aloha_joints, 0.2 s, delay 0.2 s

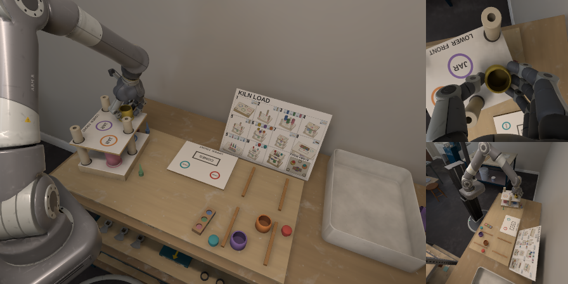R joints -53 37 -31 101 36 58 -27, 537 367 1033, -2 35 -94, 100 7 1, 49, tips 0 -35 176, 30 29 177, 0 38 179, -30 29 177. Torso joints 849. Base. Camera 56 -460 1711, 59 44 -67, 66 -75 8
[-0.927, 0.642, -0.542, 1.764, 0.623, 1.009, -0.465, 0.32, 0.000, -0.035, 0.176, 0.030, 0.029, 0.177, 0.000, 0.038, 0.179, -0.030, 0.029, 0.177, 0.849, 0.000, 0.000, 0.000]

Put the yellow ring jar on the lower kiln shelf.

[-0.926, 0.645, -0.537, 1.774, 0.638, 0.988, -0.470, 0.44, 0.000, -0.047, 0.176, 0.030, 0.044, 0.177, 0.000, 0.049, 0.178, -0.030, 0.044, 0.177, 0.849, 0.000, 0.000, 0.000]
